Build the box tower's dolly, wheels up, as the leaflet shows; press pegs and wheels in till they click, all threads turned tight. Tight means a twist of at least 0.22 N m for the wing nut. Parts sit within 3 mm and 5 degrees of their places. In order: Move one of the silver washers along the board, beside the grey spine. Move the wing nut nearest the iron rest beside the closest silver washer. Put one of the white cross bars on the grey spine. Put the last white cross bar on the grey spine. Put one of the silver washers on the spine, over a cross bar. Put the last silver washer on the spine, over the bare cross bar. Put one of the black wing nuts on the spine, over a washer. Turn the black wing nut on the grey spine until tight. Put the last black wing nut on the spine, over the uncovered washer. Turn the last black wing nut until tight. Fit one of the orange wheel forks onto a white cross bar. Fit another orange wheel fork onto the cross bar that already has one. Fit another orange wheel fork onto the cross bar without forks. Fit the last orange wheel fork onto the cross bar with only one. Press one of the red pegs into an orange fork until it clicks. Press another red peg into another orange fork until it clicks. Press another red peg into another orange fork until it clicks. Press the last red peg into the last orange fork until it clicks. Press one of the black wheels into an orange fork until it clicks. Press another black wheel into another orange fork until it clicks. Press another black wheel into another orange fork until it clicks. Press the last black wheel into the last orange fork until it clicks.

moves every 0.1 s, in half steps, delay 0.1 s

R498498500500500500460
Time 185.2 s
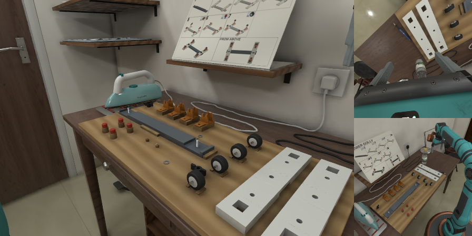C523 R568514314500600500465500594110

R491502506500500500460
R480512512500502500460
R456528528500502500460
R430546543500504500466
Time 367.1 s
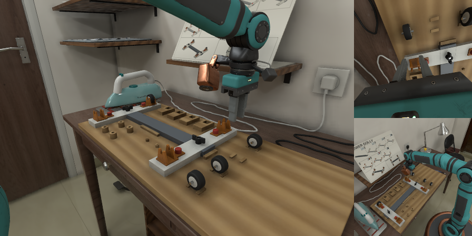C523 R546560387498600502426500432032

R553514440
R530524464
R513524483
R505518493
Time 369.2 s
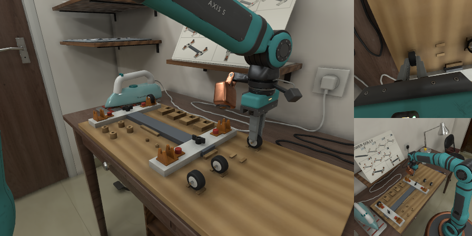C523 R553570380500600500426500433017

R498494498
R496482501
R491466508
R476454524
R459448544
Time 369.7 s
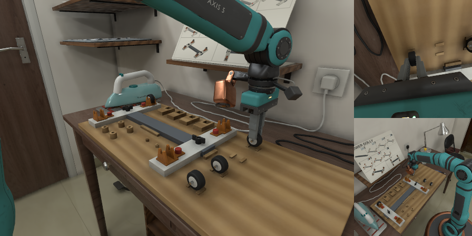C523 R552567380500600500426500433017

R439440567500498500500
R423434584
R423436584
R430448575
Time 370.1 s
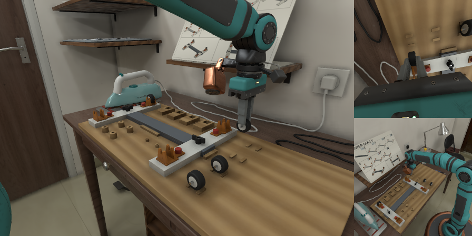C523 R545560389500600500426500433017

R450476553
R467500534502498500500
R483512517
R491514506
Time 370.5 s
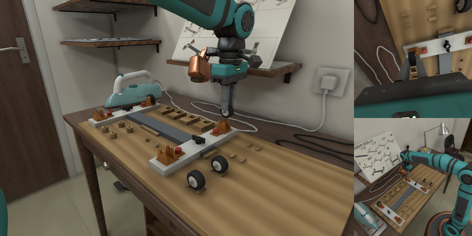C523 R536555399500600500426500432017

R496508501
hold
hold
hold
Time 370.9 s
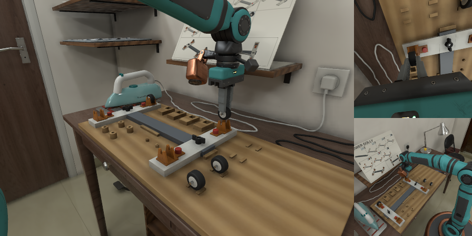C523 R535557400500600500427500432017

hold
R500500498
R500502498
R500506498
R500510498
R498512498
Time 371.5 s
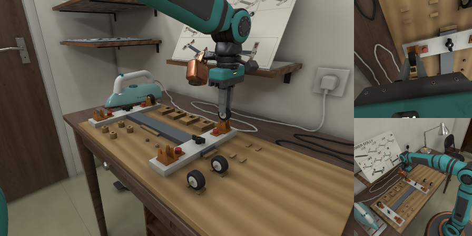C523 R535557400500600500427500432017

R498512498
R498512498
R500512498
R500512498
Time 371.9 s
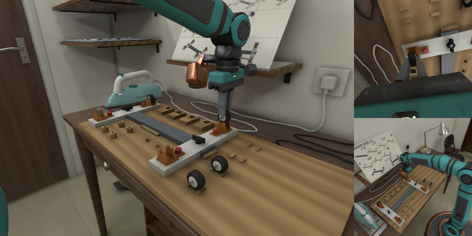C523 R535560400500600500427501432017

R500512498
R498512498
R498512498
R498514498
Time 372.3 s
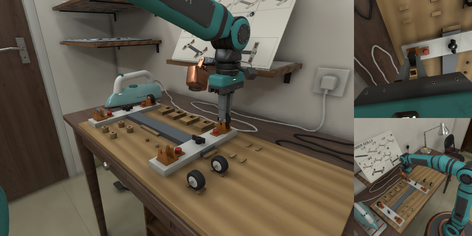C523 R535562400500600500427500432017

R500514498
R500514498
R500512498
R500512498
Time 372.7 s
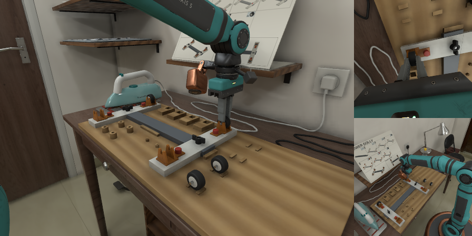C523 R535565400500600500427500432017

R500514498
R500520498
R500524498
R500528498
R500530498
R500532498
hold
R500498500
hold
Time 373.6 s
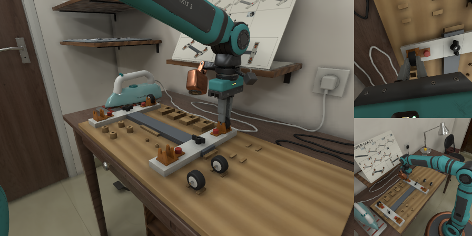C523 R535565400500600500427500432017

hold
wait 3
R498500498
R498500498500500500511
hold
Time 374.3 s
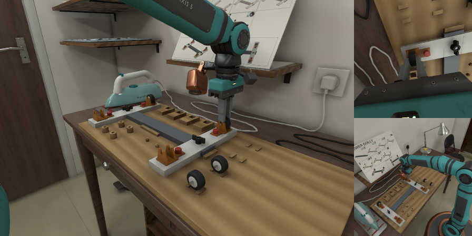C523 R535565400500600500427500432017

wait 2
R500496498
R497484496
R497470492500500500504
R491460473
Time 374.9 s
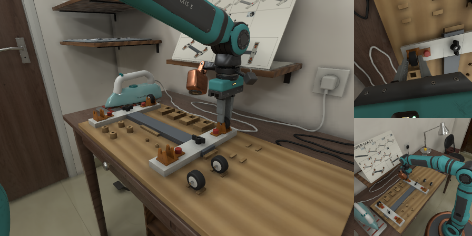C523 R535564400500600500427500432028

R487460447
R479472414
R471486389500502500500
R465498370
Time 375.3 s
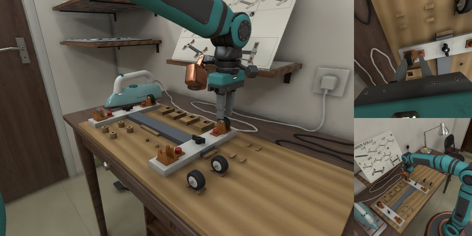C523 R534559394500600500427500432032

R463502358
R463504354
R463504356
R466506372
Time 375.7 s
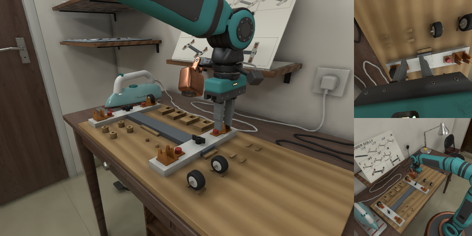C523 R528559370500600501426500432032

R471508393498502500500
R479518426
R486526456
R492526479
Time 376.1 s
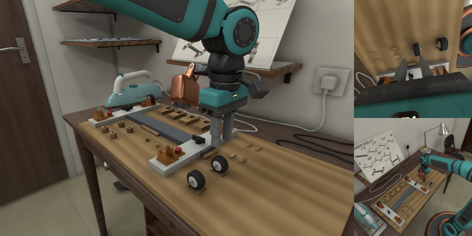C523 R524561355500600500426500433032

R496520490
hold
hold
hold
